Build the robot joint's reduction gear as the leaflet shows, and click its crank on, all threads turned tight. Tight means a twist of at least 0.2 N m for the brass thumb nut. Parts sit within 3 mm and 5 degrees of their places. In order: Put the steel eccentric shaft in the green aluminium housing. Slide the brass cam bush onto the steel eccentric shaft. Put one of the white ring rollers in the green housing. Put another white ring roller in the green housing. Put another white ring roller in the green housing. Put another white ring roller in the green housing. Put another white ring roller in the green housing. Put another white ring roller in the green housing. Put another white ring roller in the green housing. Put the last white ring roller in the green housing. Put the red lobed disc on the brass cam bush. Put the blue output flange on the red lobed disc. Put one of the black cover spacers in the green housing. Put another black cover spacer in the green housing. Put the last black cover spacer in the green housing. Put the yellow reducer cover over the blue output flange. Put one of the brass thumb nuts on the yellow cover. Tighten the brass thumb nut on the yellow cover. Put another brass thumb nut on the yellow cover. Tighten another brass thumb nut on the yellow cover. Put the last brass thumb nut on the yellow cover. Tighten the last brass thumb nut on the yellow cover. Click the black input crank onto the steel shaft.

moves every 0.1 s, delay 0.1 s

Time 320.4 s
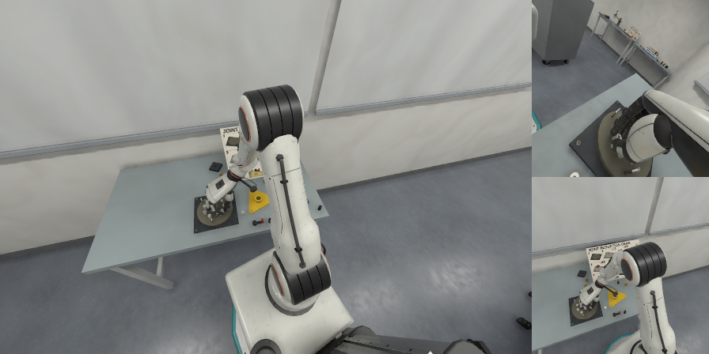C550 R450686357493600495412492453005t521553677i535578679m509581678r486561579l469560572e504541323

Rt500498500i500502500m500502500
Rt500498500i500503500m500503500
Rt500495500i500507500m500505500r500499502l500499502
Ri499505500m500503500
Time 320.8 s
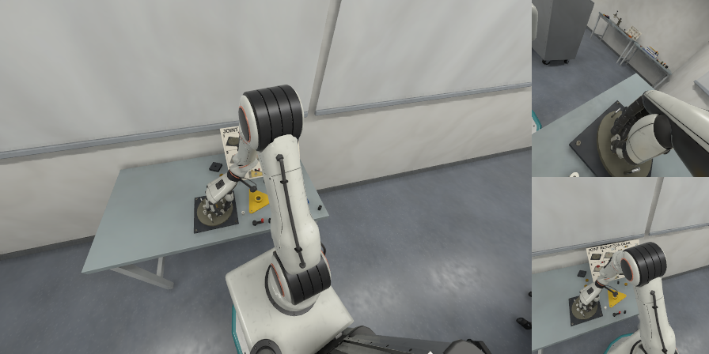C550 R450686357493600495412492453012t521550677i534583678m509584678r486561580l469559572e504541323

Rr500497508l501497507
Rr500498506l502496506
R500498500r500496506l501498507
R501492500500497500500r500498506l501500505
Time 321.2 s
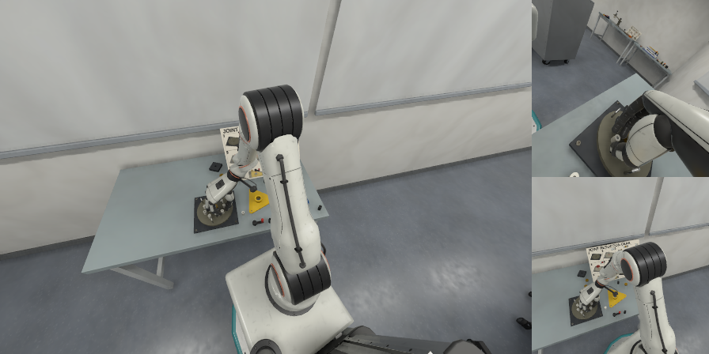C550 R450686357493600495412492453017t521548677i534585678m509586678r486557588l470555580e504541323

R502486499500494500500l500501504
R504487499500489500500l500500502
R507491500500484500500r500501502
R510495500500481500500
